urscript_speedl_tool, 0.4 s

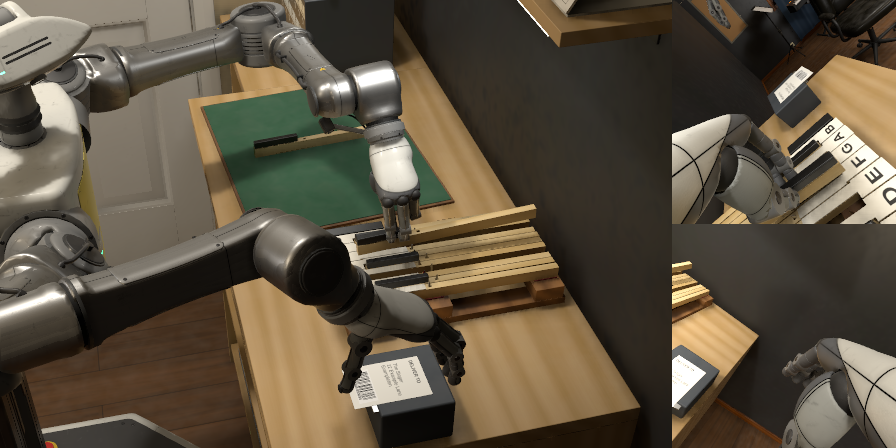R 62 865 806, 0 100 0, 97 0 23, 104, tips 9 -10 133, 25 112 135, 7 113 135, -11 113 131. L 86 1027 1265, 12 99 1, -22 2 97, 6, tips 17 -39 134, 26 -61 136, 7 -61 135, -11 -47 60. Base. Camera 1152, -1 63 78, 100 1 0

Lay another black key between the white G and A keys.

speedl(in_tool([0.000, 0.000, 0.000, 0.00, 0.00, 0.00]), a=5) # right
rq_move(0) # right
set_thumb([0.000, 0.000, 0.000]) # right
set_index([0.000, 0.000, 0.000]) # right
set_middle([0.000, 0.000, 0.000]) # right
set_ring([0.000, 0.000, 0.000]) # right
speedl(in_tool([-0.023, -0.085, 0.024, 0.00, 0.00, 0.00]), a=5) # left
rq_move(255) # left
set_thumb([-0.003, 0.000, 0.000]) # left
set_index([0.000, 0.000, 0.000]) # left
set_middle([0.000, 0.000, 0.000]) # left
set_ring([0.000, 0.000, 0.000]) # left
set_base([0.000, 0.000, 0.000])
